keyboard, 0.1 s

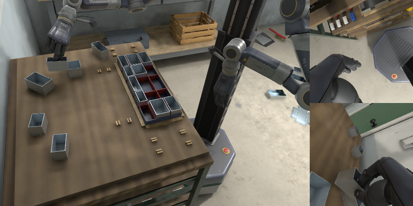R -354 576 818, -40 87 -29, 19 -23 -95, 0, tips 15 40 124, 23 51 125, 7 53 125, -9 41 57, -21 41 52. L 362 696 801, 53 76 37, 55 -64 54, 96, tips 15 12 123, 21 -106 124, 4 -106 125, -13 -107 122, -28 -104 102. Base. Camera 1576, 5 70 71, 100 -6 0

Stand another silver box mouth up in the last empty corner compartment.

R> d20 r1 s11 k1 q6 ring -1 1 -1
